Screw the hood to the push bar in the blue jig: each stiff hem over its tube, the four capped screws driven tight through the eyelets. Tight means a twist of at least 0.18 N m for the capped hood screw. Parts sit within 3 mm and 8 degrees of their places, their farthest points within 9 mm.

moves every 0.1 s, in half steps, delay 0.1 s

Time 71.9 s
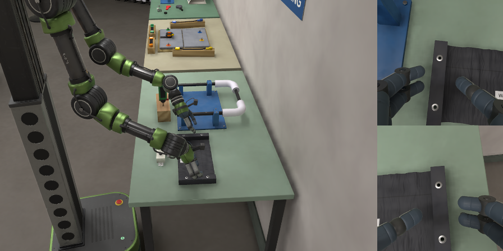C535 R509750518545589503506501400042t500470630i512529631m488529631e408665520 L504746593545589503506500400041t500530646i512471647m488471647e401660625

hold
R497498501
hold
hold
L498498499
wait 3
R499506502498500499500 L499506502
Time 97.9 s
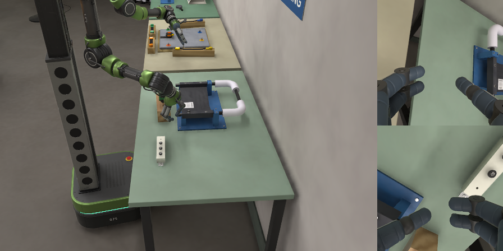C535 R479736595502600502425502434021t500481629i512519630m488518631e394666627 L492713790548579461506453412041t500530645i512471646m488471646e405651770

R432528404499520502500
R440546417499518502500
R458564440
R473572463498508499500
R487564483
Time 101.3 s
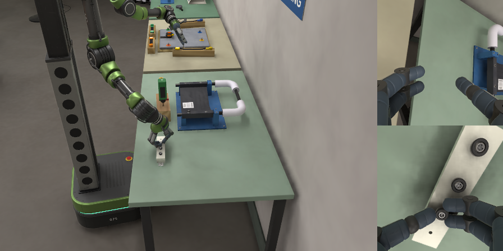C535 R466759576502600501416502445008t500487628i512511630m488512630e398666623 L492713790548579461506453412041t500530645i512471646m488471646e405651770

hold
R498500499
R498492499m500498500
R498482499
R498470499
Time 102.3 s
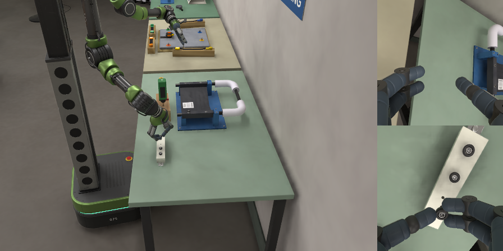C535 R467747576502600501417502445007t500487629i512511630m488511631e395666626 L492713790548579461506453412041t500530645i512471646m488471646e405651770

R556428552502490501500
R579456575502484501500
R596478587500482500500
R602490594500480500500
R604496596500482500500
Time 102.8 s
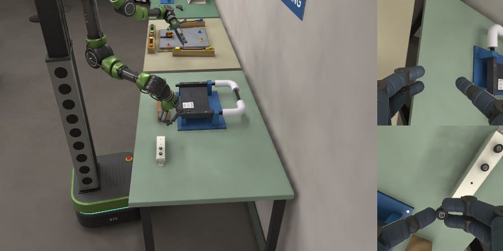C535 R481735589501600501422501437007t500487629i512511630m488511631e395666626 L492713790548579461506453412041t500530645i512471646m488471646e405651770

R604496596501480498500
R604496596503480499500
R604498595503480499500
R604496595503482499500
R599496591501482498500
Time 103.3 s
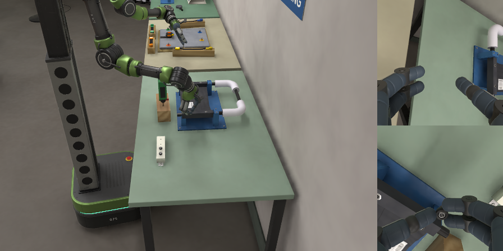C535 R504734609500600501432501427007t500487629i512511630m488511631e408665622 L492713790548579461506453412041t500530645i512471646m488471646e405651769

R589496583501484498500
R571496568501486498500
R551496548501490498500
R530496530
R512498513
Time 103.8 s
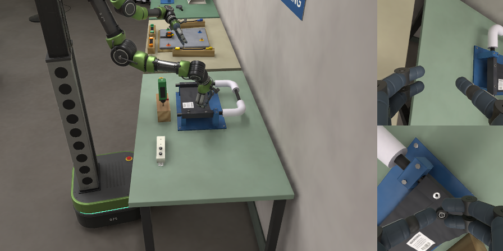C535 R521734624501600501440501420007t500487629i512511630m488511631e425661622 L492713790548579461506453412041t500530645i512471646m488471646e405651769

hold
hold
hold
hold
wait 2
R499506497
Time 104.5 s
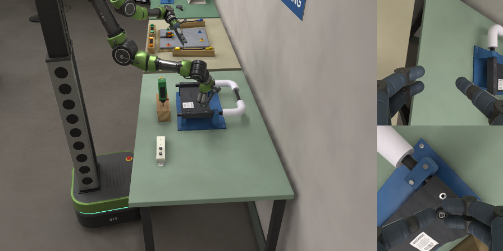C535 R522734625501600501440502420007t500487629i512511630m488511631e426660622 L492713790548579461506453412041t500530645i512471646m488471646e405651769

R499516496
R499526496
R498532495
R498530495
R499524497
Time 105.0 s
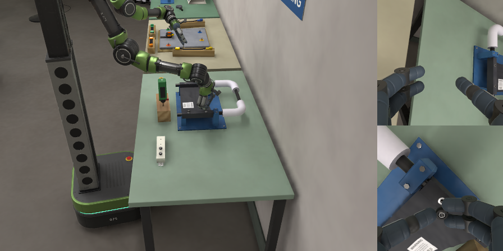C535 R522739625501600501440502420007t500487629i512511630m488511631e428659622 L492713790548579461506453412041t500530645i512471646m488471646e405651769

R499518497
R498514499
R498510499
R498510499
R498508499
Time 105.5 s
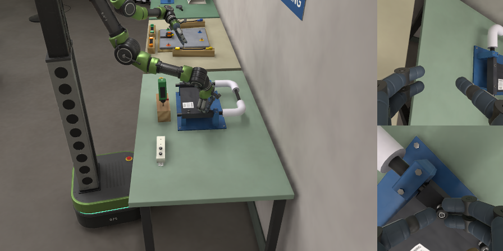C535 R522742624501600501440502420007t500487629i512511630m488511631e429659622 L492713790548579461506453412041t500530645i512471646m488471646e405651769

hold
R498502499
hold
hold
hold
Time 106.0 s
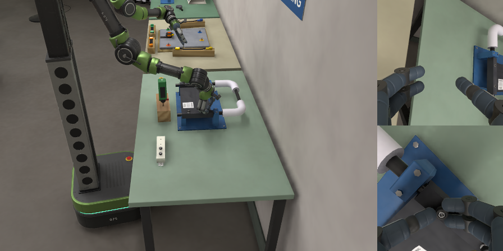C535 R522743625501600501440502420007t500487629i512511630m488511631e430659622 L492713790548579461506453412041t500530645i512471646m488471646e405651769

hold
hold
Rt500501500
Rt500501500m500499500
Rt500499500i500501500m500501500
Rt500498500i500503500m500502500
Rt500496500i500504500m500504500
Rt500495500i500505500m500505500
Ri500505501m500505500
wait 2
Rt500499500i500502500
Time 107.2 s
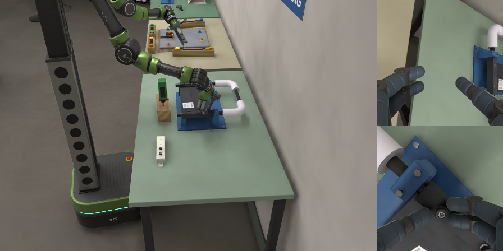C535 R522743624501600501440502420020t500481629i512518631m488518631e430659622 L492713790548579461506453412041t500530645i512471646m488471646e405651769

R498498499
R498488499
R497476497
R489458490
R476448477500504500500
R452458451500508500500
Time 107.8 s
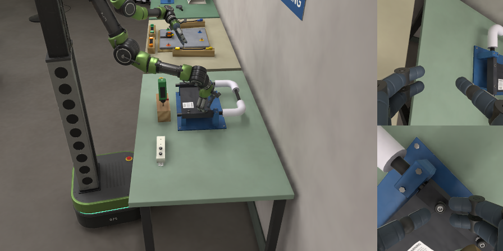C535 R521739624501600501440502420021t500480629i512519630m488518631e428659622 L492713790548579461506453412041t500530645i512471646m488471646e405651769

R431476426502512501500
R413494410502514501500
R409500404500516500500
R408502401500518500500
R410502402499518502500
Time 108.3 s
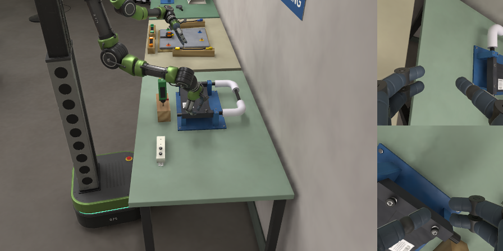C535 R506735608502600502433503426021t500480629i512519630m488518631e414664621 L492713790548579461506453412041t500530645i512471646m488471646e405651769

R408502401499516502500
R407502403499516502500
R408502401498516499500
R407502403498516499500
R409504404499516502500
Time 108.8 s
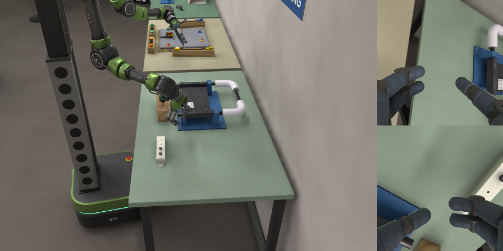C535 R486736587502600502424503435021t500480629i512519630m488518631e402665622 L492713790548579461506453412041t500530645i512471646m488471646e405651770

R413510405499516502500
R420526414499516502500
R430546428499512502500
R450564448499510502500
R469572468
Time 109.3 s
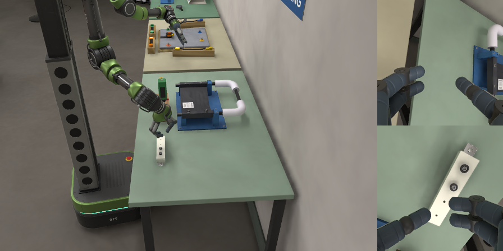C535 R469741569502600502418503444021t500480629i512519630m488518631e399666622 L492713790548579461506453412041t500530645i512471646m488471646e405651770

R485562484
R492546493
R496526499498500499500
hold
hold
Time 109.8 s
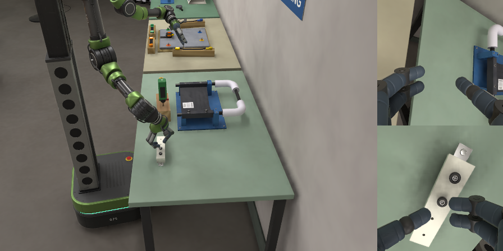C535 R467752566501600501417502445021t500480629i512519630m488518631e401665619 L492713790548579461506453412041t500530645i512471646m488471646e405651770

hold
hold
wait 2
R501508498
R501516498
R501526498
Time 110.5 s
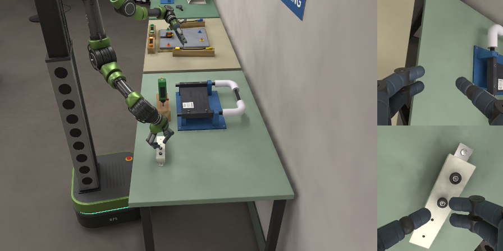C535 R467753566501600501416502445021t500480629i512519630m488518631e401665619 L492713790548579461506453412041t500530645i512471646m488471646e405651770

R501528498
R499526497
R498520499
R498512499
hold
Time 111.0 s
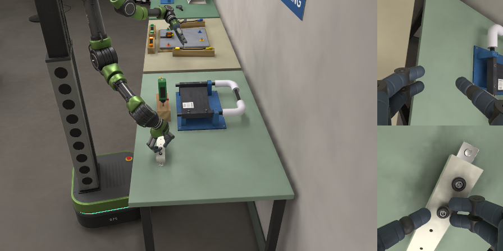C535 R467758566501600501417502445021t500480629i512519630m488518631e403665616 L492713790548579461506453412041t500530645i512471646m488471646e405651770

hold
R498500499
hold
hold
Rt500505500i500495500m500494499
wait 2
Rt500504500i500495500m500495500
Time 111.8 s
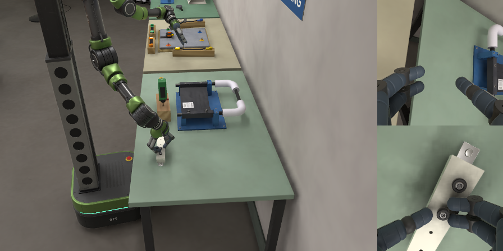C535 R467758566502600501417502445013t500484629i512515630m488514630e403665616 L492713790548579461506453412041t500530645i512471646m488471646e405651770

Rt500501500i500499500m500500501
Rt500501499i500499499m500499499
R498502499t500501499
R498504499t500502500i500499500m500498499
R498504499t500502500
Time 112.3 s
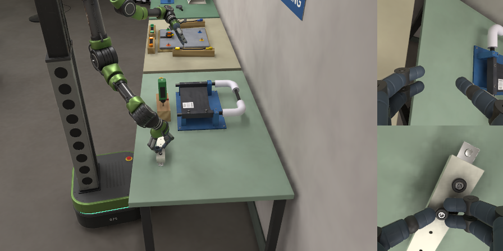C535 R467758566501600501417502445009t500486629i512513630m488512630e403665616 L492713790548579461506453412041t500530645i512471646m488471646e405651770

R498504499
R498500499
R498492499
R498482499m500498499
R498472499
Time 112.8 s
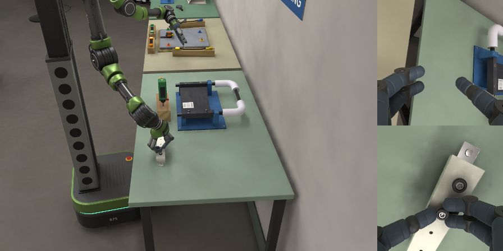C535 R467758566502600501417502445008t500487629i512512630m488512630e403665616 L492713790548579461506453412041t500530645i512471646m488471646e405651770

R498458499m500497499
R497444501
R499426504
R503408510i500499500
R513406530500498500500
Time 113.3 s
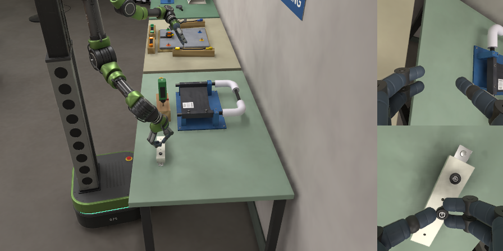C535 R467749566502600501416502445008t500487629i512512630m488511630e400665619 L492713790548579461506453412041t500530645i512471646m488471646e405651770

R527420561500494500500
R539444593502492501500
R549464611502492501500
R554478621502492501500
R557484625501490498500
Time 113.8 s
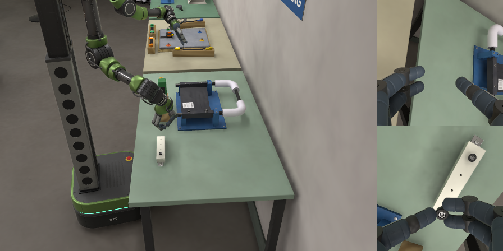C535 R473734580501600501419501442007t500487629i512511630m488511630e395666626 L492713790548579461506453412041t500530645i512471646m488471646e405651770

R555488626501490498500
R554488628501490498500
R550488628503490499500
R547490631503490499500
R542492632503490499500
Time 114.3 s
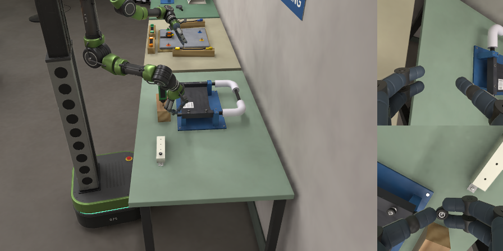C535 R487731609501600501423501436007t500487629i512511630m488511630e392666627 L492713790548579461506453412041t500530645i512471646m488471646e405651769

R537494634501490498500
R531496634501490498500
R524498636503490499500
R519500636503490499500
R512502638502490501500
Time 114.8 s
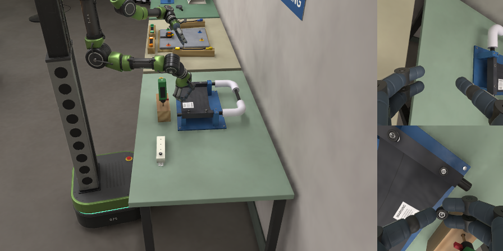C535 R495730638501600501428501430007t500487629i512511630m488511630e396666627 L492713790548579461506453412041t500530645i512471646m488471646e405651769

R506504638502490501500
R501504639503490499500
R496508637503490499500
R493508638501490498500
R491508637500490500500
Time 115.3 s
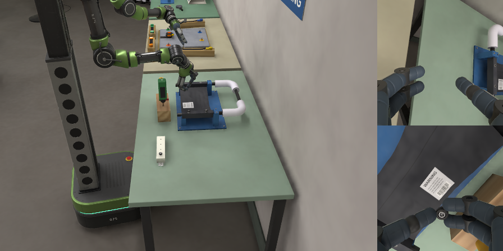C535 R496731668501600501434501425007t500487629i512511630m488511630e402665629 L492713790548579461506453412041t500530645i512471646m488471646e405651769

R491508639502490501500
R490508630503490499500
R490508617503492499500
R492506595503494499500
R493502568502496501500
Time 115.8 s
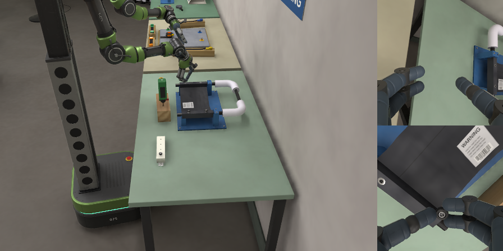C535 R495733693501600501439501421007t500487629i512511630m488511630e409664636 L492713790548579461506453412041t500530645i512471646m488471646e405651769

R495502538
hold
R499500504
hold
hold
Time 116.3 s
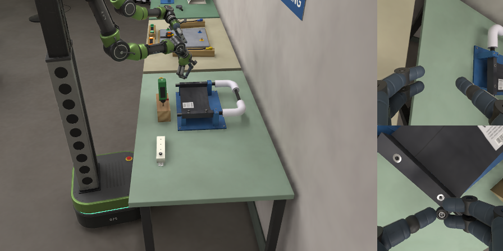C535 R495734703501600501440502420007t500487629i512511630m488511630e413663640 L492713790548579461506453412041t500530645i512471646m488471646e405651769

hold
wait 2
R499508497
R501520498
R500532500
R500536500
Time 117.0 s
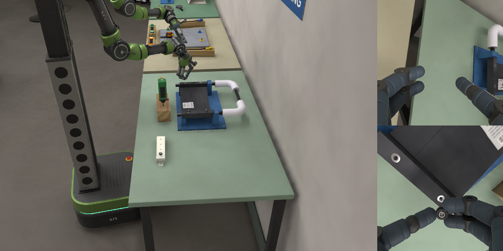C535 R495736703501600501440502420007t500487629i512511630m488511630e413663640 L492713790548579461506453412041t500530645i512471646m488471646e405651769

R498532499
R499524497
R499516497
R499512497
R499508497
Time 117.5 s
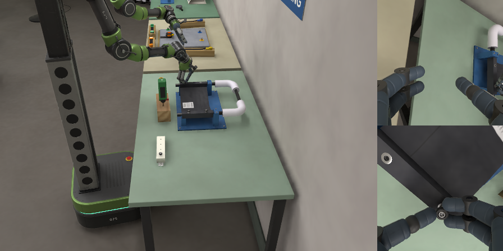C535 R495742703501600501440502420007t500487629i512511630m488511630e415662641 L492713790548579461506453412041t500530645i512471646m488471646e405651769

R499506497
hold
hold
hold
Rm500499500
